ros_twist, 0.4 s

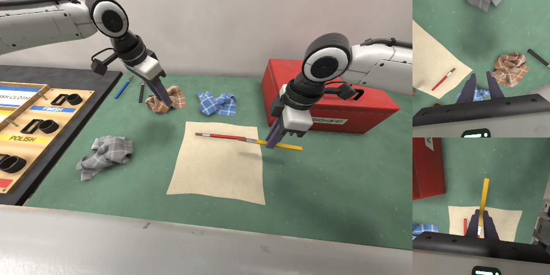R 417 -169 888, 0 0 -100, -99 10 0, 13. L 537 198 928, 21 -15 -97, 58 82 0, 32. Base. Head 6 54. Camera 142 8 1269, 58 6 -81, 10 -99 0

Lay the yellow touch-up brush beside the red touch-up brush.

right_twist: {linear: {x: 0.026, y: 0.119, z: -0.005}, angular: {x: 0.00, y: 0.00, z: 0.09}}
right_gripper: {position: 0.007}
left_twist: {linear: {x: 0.080, y: 0.113, z: -0.005}, angular: {x: -0.04, y: -0.18, z: 0.54}}
left_gripper: {position: 0.032}
cmd_vel: {linear: {x: 0.000, y: 0.000}, angular: {z: 0.000}}
head: {pan: 0.00, tilt: 0.00}
